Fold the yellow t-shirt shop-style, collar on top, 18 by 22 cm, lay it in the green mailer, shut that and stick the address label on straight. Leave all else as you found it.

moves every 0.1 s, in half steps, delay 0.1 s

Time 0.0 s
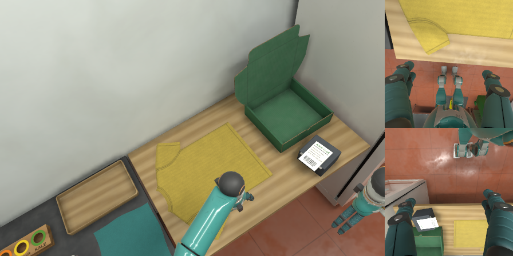C556 R590733315500600501416500446126t500425646i512574647m488574647e664684307 L502755326500600500584500554126t500575645i512426647m488426647e464708262

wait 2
L502500496 B501500500
L504500495 B503500500
L506500494 B504501500
L508500493 B506501500
L508500490 B507501500
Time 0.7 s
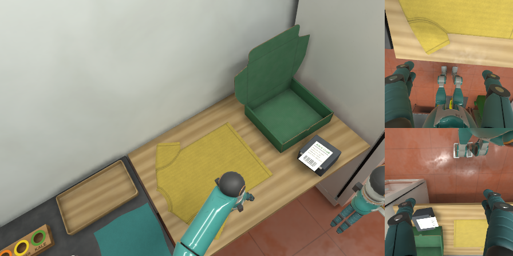C556 R589733317500600501416500446126t500425646i512574647m488574647e663684309 L502755326500600500584501554126t500575645i512426647m488426647e463707263

L510500489 B508501500
L512500486 B509501500
L513500483 B510501500
L515500482 B511501500
L516500481 B513501500
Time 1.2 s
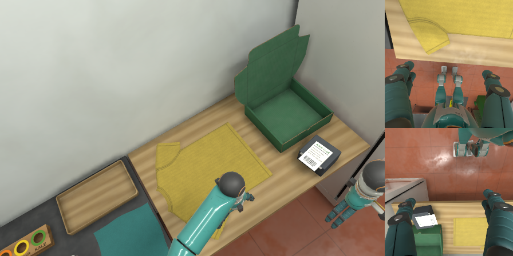C556 R586733321500600501416500446126t500425646i512574647m488574647e659684313 L502755326500600500584500554126t500575645i512426647m488426647e458707266

L516500481 B513501500
L518500480 B514502500
L519500477 B515502500
L520500476 B515502500
L520500476 B515501500
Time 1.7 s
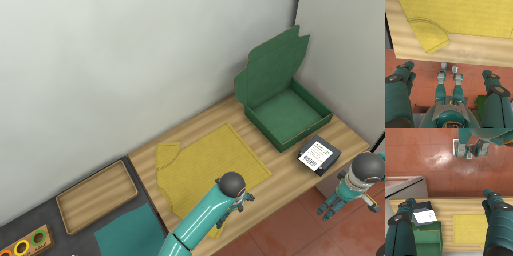C556 R580733327500600501416500446126t500425646i512574647m488574647e655684319 L502755326500600500584501554126t500575645i512426647m488426647e453706270

L522498475 B516501500
L522500475 B517502500
L520502476 B517502500
L519500474 B517502500
L524498474 B517502500
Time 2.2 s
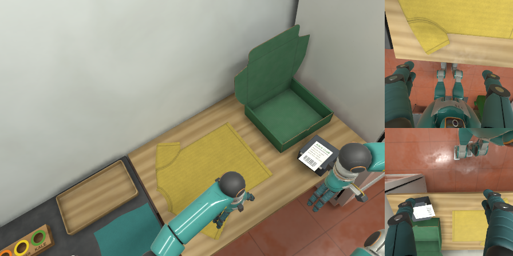C556 R575733334500600501416500446126t500425646i512574647m488574647e649684326 L502755326499600500584501554126t500575645i512426647m488426647e447705276

L524500474e501488495 B516502500
L522502475 B516502500
L519500474 B516502500
L520500476 B516502500
L520500479 B515501500
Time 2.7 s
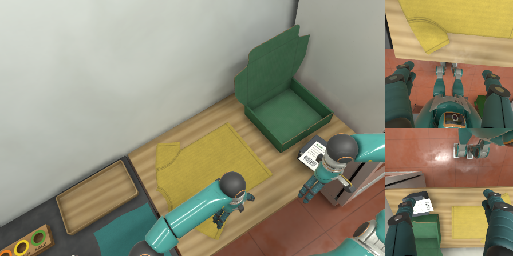C556 R569733341500600501416500446126t500425646i512574647m488574647e643684332 L502755326499600500584501554126t500575645i512426647m488426647e441702282

L520500479 B514501500
L518500480 B513501500
L517498478 B513502500
L515500482 B512502500
L512500486 B510501500
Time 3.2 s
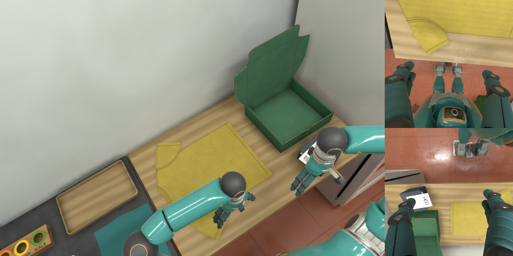C556 R565733346500600501416500446126t500425646i512574647m488574647e639684338 L502755326499600500584501554126t500575645i512426647m488426647e438701288

L512500486 B509501500
L512498486 B508501500
L510500489 B507501500
L506500491 B506500500
L506500494 B504500500
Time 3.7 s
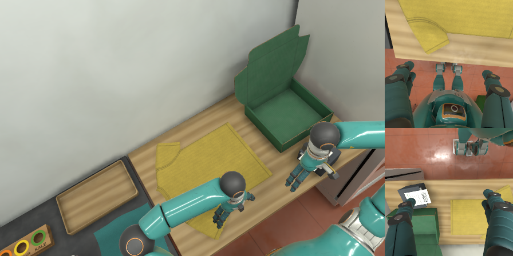C556 R562733350500600501416500446126t500425646i512574647m488574647e636684341 L502755326499600500584501554126t500575645i512426647m488426647e436700291

L504500495 B503500500
L502500496
hold
hold
hold
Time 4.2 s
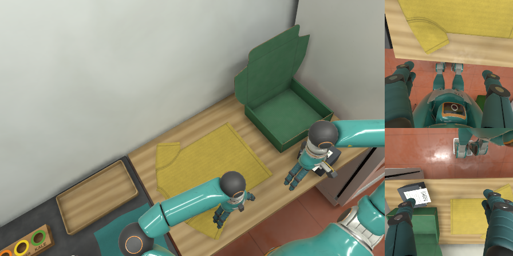C556 R562733350500600501416500446126t500425646i512574647m488574647e636684342 L502755326499600500584501554126t500575645i512426647m488426647e435700292

R497500502500498500500t500507500i500493500m500493500 L497500499500496500500t500492500i500508500m500508500
R494500506500494500500t500512500i500488500m500488500 L494500501500492500500t500488500i500512500m500512500
R489502509500486500500t500511500i500489500m500489500 L489502502500484500500t500489500i500511500m500511500
R487504513500482500500t500509499i500490499m500490499 L485502502500476500500t500492500i500511500m500511500
R483504515500478500500t500507500i500489500m500489500 L481504500500468500500t500493500i500511500m500511500
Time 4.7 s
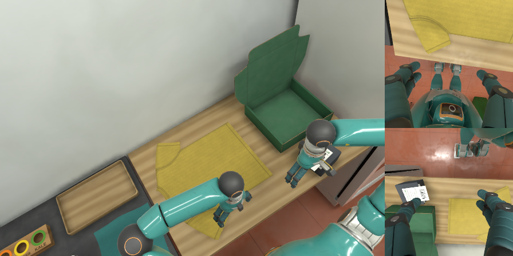C556 R560733352500600501421500439104t500438646i512560647m488560647e634683342 L500755326499600500577501564105t500562646i512440647m488440647e434700290

R480506517500474500500t500506500i500489500m500489500 L479506501500464500500t500494500i500511500m500511500
R478512518500472500500t500506500i500488500m500488500 L478508502500464500500t500494500i500511500m500511500
R479514520500472500500t500506500i500489500m500489500 L480508503500464500500t500494500i500511500m500511500
R481516519500472500500t500507500i500489500m500489500 L480510503500464500500t500493500i500511500m500511500
R483518518501474502500t500508500i500488500m500488500 L482512501500464500500t500492500i500511500m500511500
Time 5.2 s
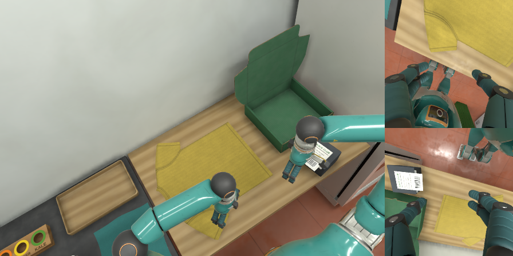C556 R554737357500600500439501421077t500448646i512543647m488543647e628681345 L495757327500600500551500586078t500552646i512457647m488457647e431700287

R483520518499474503500t500509500i500488500m500488500 L482512501500464500500t500491500i500512500m500512500e493494485
R481522519498472501500t500509500i500488500m500488500e484508524 L484514500500464500500t500491500i500512500m500512500
R483524518500472500500t500509500i500488500m500488500e483514529 L484516500500464500500t500491500i500505500m500505500
R483526518500474500500t500511500i500494500m500494500e485512525 L484518500500462500500t500490500i500506500m500506500
R484528517501474502500t500512500i500495500m500495500 L487516501500464500500t500489499
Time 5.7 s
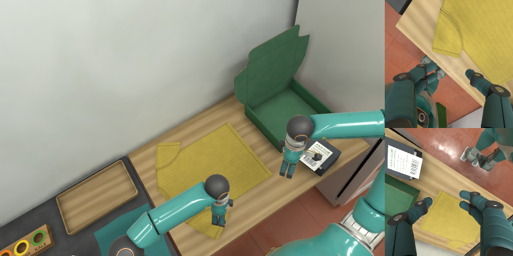C556 R549743362500600500461500408046t500462646i512526647m488526647e623683351 L490761327500600500519500598051t500538646i512470647m488470647e429700283

R484530517501472502500t500512500 L487518501500464500500t500495499i500502499m500502499
R484532517500472500500t500503499i500496499m500496499 L488520500500464500500t500492498i500508498m500508498
R484534517500474500500t500511496i500489497m500489497 L489520502500464500500t500497500i500501500m500501500
R484534517500474500500t500504499i500498499m500498499 L489520502500464500500t500496500
R484534517500472500500t500511497i500494498m500494498 L491522501500464500500t500492499i500505499m500505499
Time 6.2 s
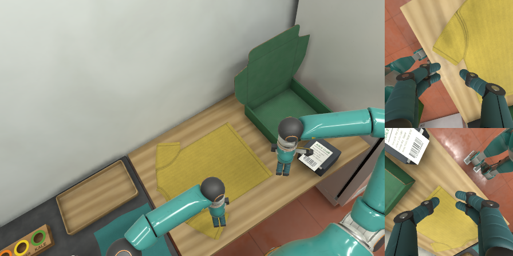C556 R545752366500600500486500401024t500477644i512518645m488518645e618684354 L487766327500600500485500599037t500529645i512475646m488475646e428701282

R484536517501472502500t500499502i500505502m500505502e486514523 L493524500500464500500t500498500i500499500m500499500
R487538517501474502500e489522528 L494522501500464500500
R489538516500474500500e487520524 L494524501500462500500
R487538517500472500500i500502500m500502500e483512518 L496524500500462500500
R487538517501472502500 L496524498500464500500
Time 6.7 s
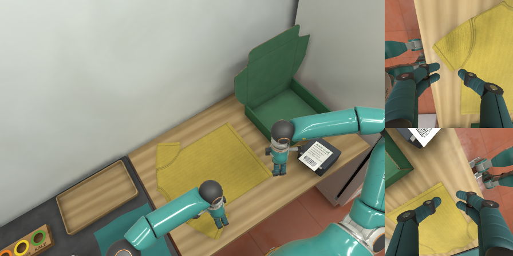C556 R541762371500600500512500401029t500476646i512522647m488522647e614687360 L485773328500600500452500588035t500526645i512475646m488475646e427702282

R487542517501474502500 L497524499500464500500
R489542516500474500500e484518519 L498526501500464500500e502500503
R489544516500472500500e485526525 L500526500500464500500
R489552516500472500500e484524524 L500530500500464500500
R490558515501474502500e481526523 L500534500502464499500
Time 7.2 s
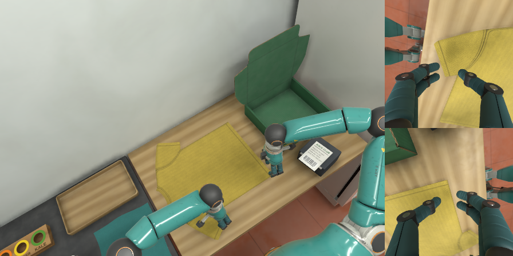C556 R538774376500600500537500407029t500476646i512523647m488523647e609692365 L485780328500600500425500566035t500527645i512475646m488474646e427703283

R491560512501476502500e485534525 L500534500500466500500
R493552511498480501500 L500528500500472500500
R495538508498486501500 L500522500500480500500
R496522505501492502500 L500514500500488500500
R498510501
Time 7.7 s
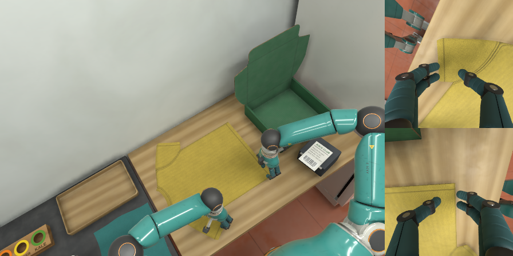C556 R537787378500600500552500414029t500476646i512523647m488523647e605698370 L485787327500600500412500548035t500527645i512475646m488474646e427705285

R500504500500498500500
hold
hold
hold
R499502503 L497504499
R499506505 L493506497
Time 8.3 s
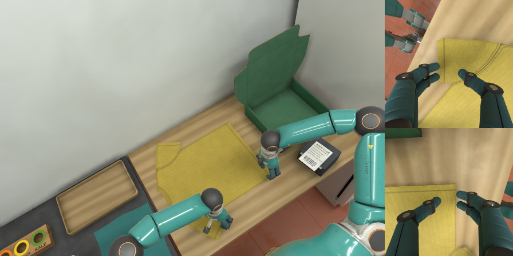C556 R536787378500600500553500415029t500476646i512523647m488523647e605698370 L485787327500600500412500547035t500527645i512475646m488474646e427705285

R500508507e500512507 L492508495
R500508507e502514508 L492508495
R498508508e499510505 L494508494
R497506507e498508504 L494508494
R498506504e498508504 L495508496
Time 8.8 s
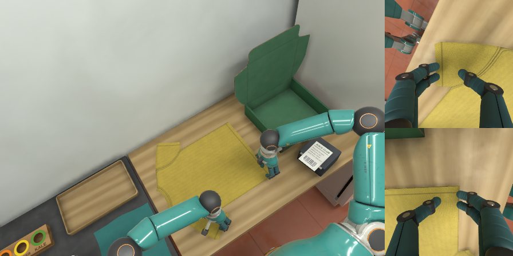C556 R536789380500600500552500415029t500476646i512523647m488523647e604700371 L483789326500600500412500547035t500527645i512475646m488474646e426707284

R499510503502502499500e498506504 L497510499
R500512500 L498512501
R500512500500500500500 L500512500
R500512500 L500512500
R500512500 L500512500
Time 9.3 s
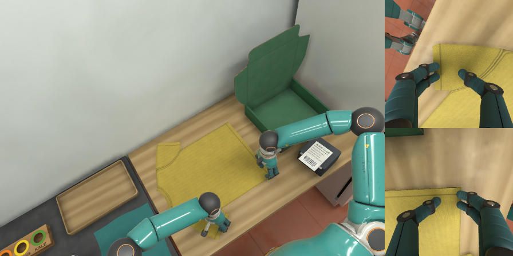C556 R536792381500600500552500415029t500476646i512523647m488523647e603702372 L482792326500600500412500547035t500527645i512474646m488474646e425708284

R500512500 L500512500
R500510500 L500512500
R500510500 L500510500
R500500500 L500500500
Lt500501501i500499501
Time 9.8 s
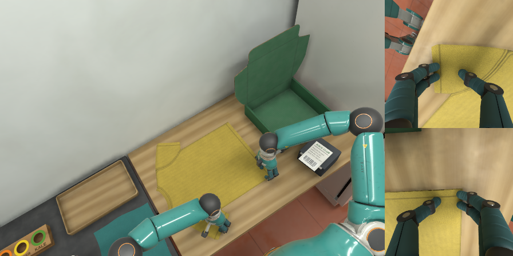C556 R536794381500600500552500415029t500476646i512522646m488523646e603702372 L482794326500600500412500547035t500527645i512475646m488475646e425709285

Lm500499501
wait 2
Li500498500m500499500
Lm500498500
R500502500
R500504500 L500504500
R500506500 Lt500501500
R500506500 L500504500
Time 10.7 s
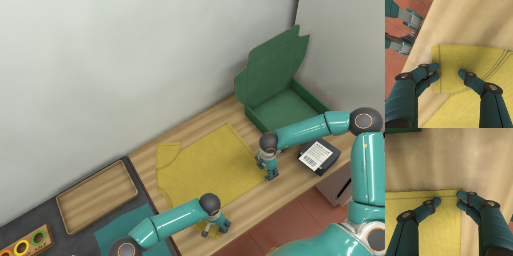C556 R536794381500600501552500415029t500476645i512523646m488523646e603702373 L482794326500600500412500547036t500527645i512474646m488474646e425709285

R500506500 L500506500
Ri500501500 Li500498501
hold
hold
Rm500501500
Lm500498501
L500504500
Rt500499500i500501501
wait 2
R500506500t500504500i500496500m500496500 L498504501t500496500i500504500m500504500
R499506503i500495500 L496504500t500495500m500505500
R498506504m500495500 L494506501t500495500i500505500
R498506504t500504500i500496500m500495500 L493506504t500495500i500504500m500505500
R499506505t500504500i500496500 L493504504t500495500i500504500m500505500
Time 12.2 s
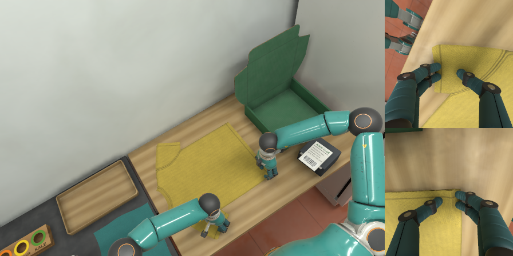C556 R535794381500600500552500415021t500480645i512519646m488519646e602702373 L482794326500600500412500547027t500523645i512478646m488478646e425710284

R499506505i500496500m500495500 L492504502t500495500i500504500
R498506504t500504500i500496500m500496500 L492506502t500495500i500504500m500504500
R498506504i500496500m500496500 L492506502t500495500i500504500m500504500
R499506505t500503501i500496501m500496501 L492506502t500496500i500504500m500504500
R497506507t500503501i500496501m500496501 L492506502t500496500i500504500m500504500
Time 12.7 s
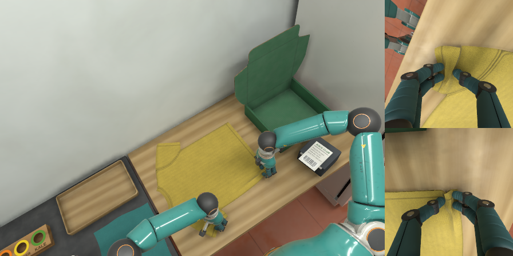C556 R535794382500600500552500415010t500485645i512513646m488513646e601702373 L480794327500600500412500547014t500515645i512484646m488485646e424710284

Rt500503500i500496500m500495500 L492504502t500496500m500504500
Rt500504501i500495500m500494500 Lt500496501i500503501m500504501
Rt500504500i500495500m500494500 L498506501t500496500i500503500m500504500
Rt500505500i500495500m500494500 Lt500495500i500504500m500505500
Rt500501500i500495500m500493500 Lt500495500i500505500m500505500
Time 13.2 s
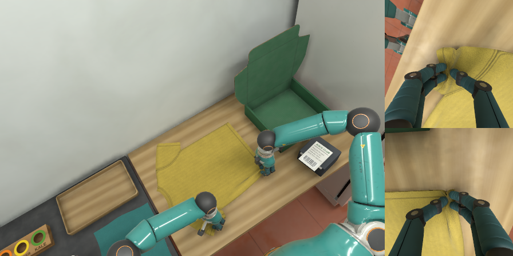C556 R534794383500600500552500415000t500490646i512507647m488507647e601702373 L479794328500600500412500547004t500510646i512488646m488490647e424710283

R500506500i500494500m500498499 Lt500495500m500505500
Rt500502499i500496499m500497498 Lt500500499i500505500m500506500
Rt500512495i500492496m500490495 Li500506500m500506499
Rt500522488i500485491m500482491 Lt500500499m500502499
Rt500530481i500478486m500475486 Li500506499
Rt500529482i500478487m500477487 Lt500499499i500502499m500502499
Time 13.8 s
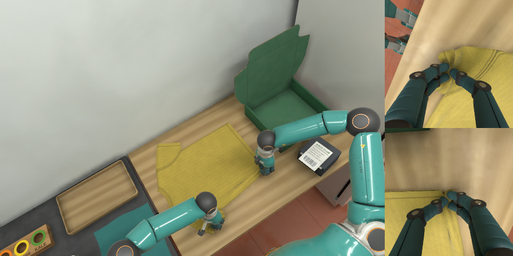C556 R534794383500600500552500415000t500491645i512504646m488503646e601702373 L479794328500600500412500547000t500510646i512494647m488493647e424710283

Lt500489495i500508496m500509496
Lt500479489i500516492m500517492
L498504501t500471483i500522488m500523488
R501502502e505508504 L497498502
R501498502e503512505 L496488505500502500500t500473483
R499494503e505510504 L494478509502506499500
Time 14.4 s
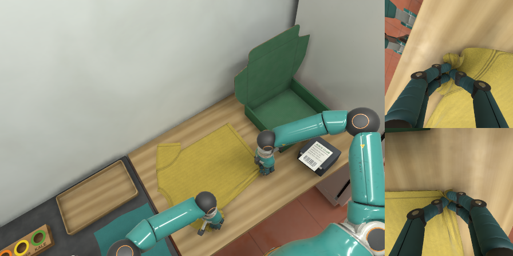C556 R534794383500600500552500415000t500491645i512504646m488503646e601704373 L479793328500600500412500548000t500508645i512497646m488496646e424709283

R499490505 L491468512502510499500
R497486507 L490462518500512500500
R495486508 L486462523500516500500
R495488508 L485464525500518500500
R494488509 L482466528500520500500
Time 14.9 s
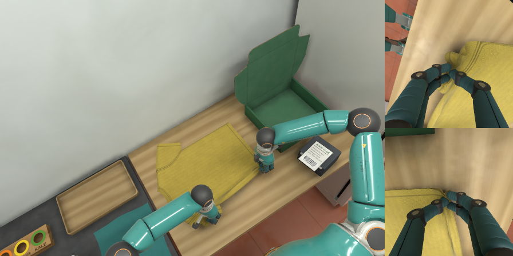C556 R533791385500600500552500415000t500491645i512504646m488503646e602704373 L476784332500600500418500557000t500508645i512497646m488496646e424707281

R494488509 L481468530500522500500
R495490510 L479472531500522500500
R493490511 L479476534500524500500
R493492511 L479480534500526500500
R493494511 L478484537501528502500
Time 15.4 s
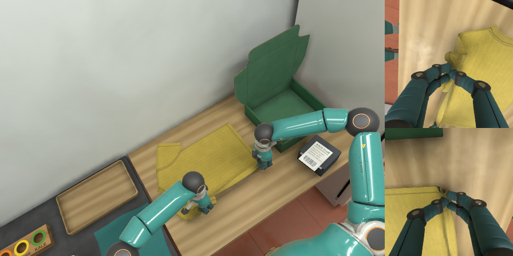C556 R532788387500600500552500415000t500491645i512504646m488503646e600703373 L471777341501600500432501573000t500508645i512497646m488496646e425707282

R493496511 L476488538501528502500
R492496514 L474494539501528502500
R494498513 L477498535500526500500
R495498510e496510505 L481502530500524500500
R495500508e499512505 L485502525501518502500e507502512
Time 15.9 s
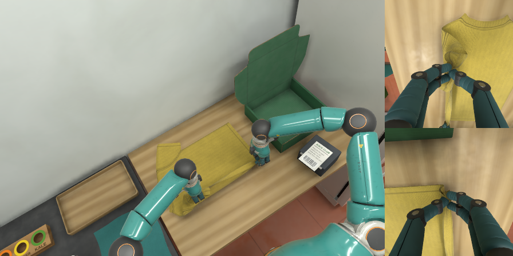C556 R530787391500600500552500415000t500491645i512504646m488503646e598704374 L465774351501600500453501588000t500508645i512497645m488496646e427709287

R497502507e500510504 L489502516501510502500e507498508
L495500508500506500500
hold
L500500500
L500502500
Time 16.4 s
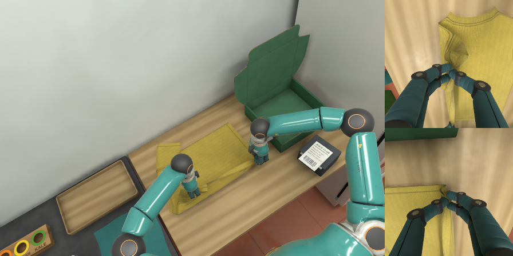C556 R529787392500600500552500415000t500491645i512504646m488503646e598705374 L463775354500600500460500592000t500508645i512497645m488496646e427709288

R500500500
hold
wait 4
R498498501498498501500 L498498504500504500500
R497494502 L496496509501508502500
R496496505e500508504 L493502519501514502500
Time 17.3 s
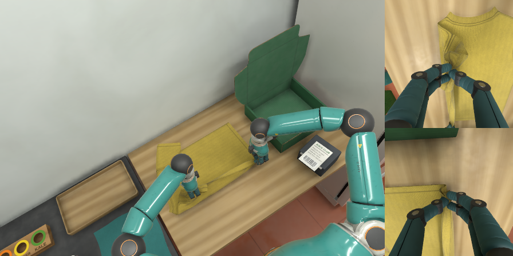C556 R529787392500600499553500415000t500491645i512504646m488503646e598705374 L463775354500600500462500592000t500508645i512497645m488496646e428709288

R494502509e500516507 L485508525500518500500
R493506511e501522509 L479518531500522500500
R493508511e499526510 L478526532500524500500
R493508511e502530511 L479528531500524500500
R494510509e500534512 L483532529500522500500
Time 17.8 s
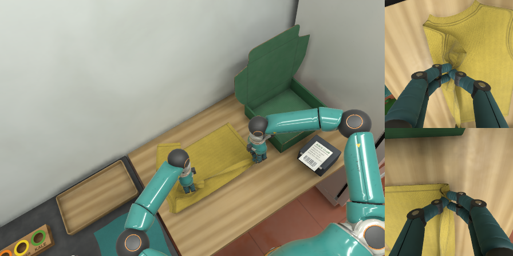C556 R527788394500600499553499415000t500491645i512504646m488503646e598711377 L458779362500600500479500598000t500508645i512497645m488496646e430714293

R495510508e501544513 L483534526501520502500
R496510509e507546512 L486536523501518502500
R500508507e507532508 L488536519500514500500
Re501508502 L490530515500510500500
R500502500 L494520506
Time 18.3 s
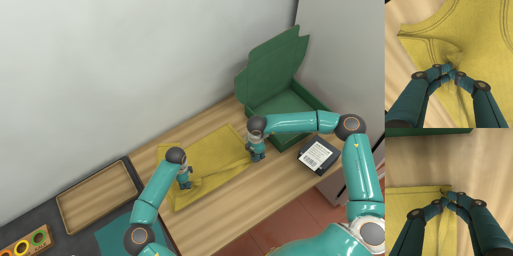C556 R527790396500600499552499415000t500491645i512504646m488503646e599720379 L455788368500600500496500600000t500508645i512498645m488496646e432720298

hold
hold
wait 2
R502500499 L501496497
R504498495e502486496 L504492495
R506498491 L510490489
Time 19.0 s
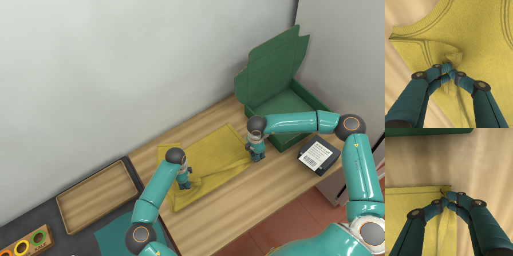C556 R527790396500600499552499415000t500491645i512504646m488503646e599718379 L454789369500600500497500600000t500508645i512498645m488496646e431720298

R507498489 L511492484
R509502488503500501500e510488497 L510496482
R509504488e509482495 L511506484
R505504490 L509510488
R503504493 L505510492
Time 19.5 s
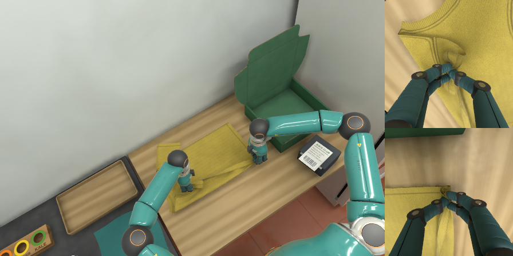C556 R529790393499600501553501415000t500491645i512504646m488503646e601715378 L457788364500600500497500600000t500508645i512498645m488496646e430719295

hold
hold
hold
R500500500500502500500 L500494500500498500500
R502498499 L501486497500496500500
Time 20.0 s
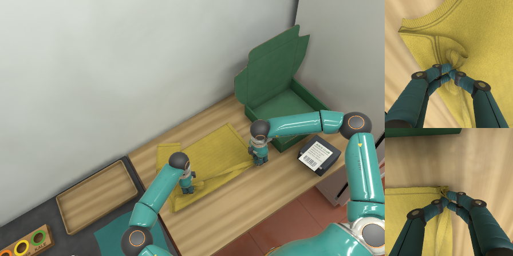C556 R529791392500600500552501415000t500491645i512504646m488503646e601715378 L457789364500600500496500600000t500508645i512498645m488496646e430719295

R502496499 L503474493500490500500
R502494499 L505464490500484500500
R502492496499500498500 L508458483500482500500
R503494493 L511458479500478500500
R503496493 L516464476500472500500
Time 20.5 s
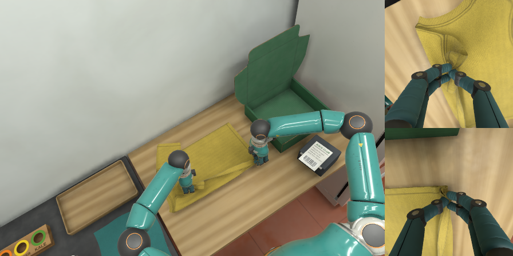C556 R529789391500600500552500414000t500491645i512504646m488503646e601714378 L459780360500600500482500598000t500508645i512498645m488496646e429714292

R505496492 L520470471499466498500
R506498491 L522476468499464498500
R508498490 L523484465500464500500
R507500489 L523496465500468500500
R507504489 L522508463500474500500
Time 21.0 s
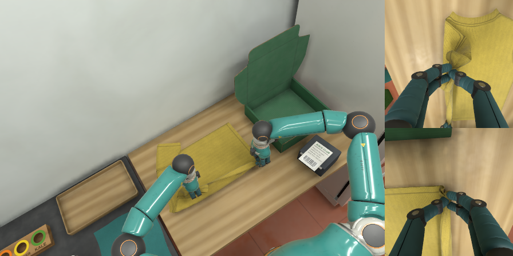C556 R531788389500600500552500414000t500491645i512504646m488503646e603714377 L465774351500600500452500588000t500508645i512498645m488496646e427709287

R507508489 L523514465499476498500
R507508489 L521518469499478498500
R506508491 L518518475500484500500e500496496
R506508494 L514516480500488500500e501496497
R504506495 L510514485499490498500e497500495
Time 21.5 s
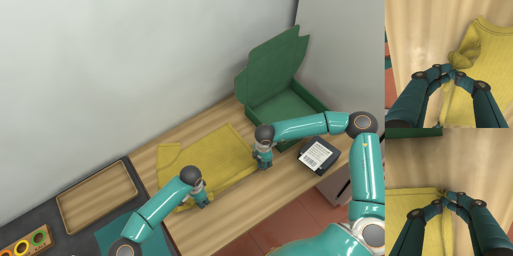C556 R533791386500600500552500414000t500491645i512504646m488503646e605714377 L470779344500600500437500578000t500508645i512498645m488497646e426708284

R502504496 L506512491499492498500
R502504496 L504510495
L501506497500498500500
hold
hold
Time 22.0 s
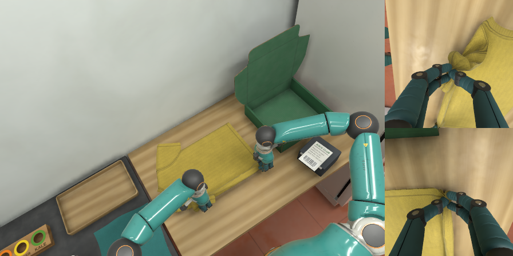C556 R533791386500600500552500414000t500491645i512504646m488503646e605714377 L471781342500600500434500575000t500508645i512498645m488497646e425708284

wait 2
L499498503500502500500
R498500501 L495496508500504500500
R497498502 L492492514501508502500
R496496505 L487492522501514502500
R495494508 L483492526500520500500
